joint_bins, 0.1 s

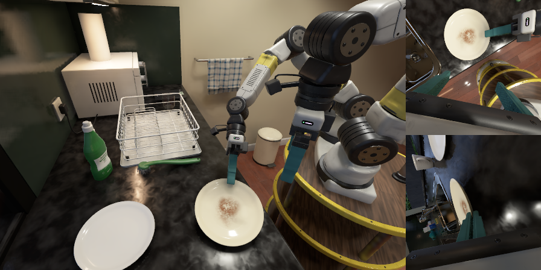R joints -19 52 31 98 42 27 -19, 428 398 62, -25 75 -61, 23 -57 -79, 4. L joints 16 -14 -25 117 -14 70 -37, 284 427 233, 0 0 -100, 0 -100 0, 110. Camera 318 832 523, 38 -75 -55, -89 -46 3

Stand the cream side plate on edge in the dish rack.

120 116 118 125 121 133 141 0 128 128 128 128 128 128 128 255
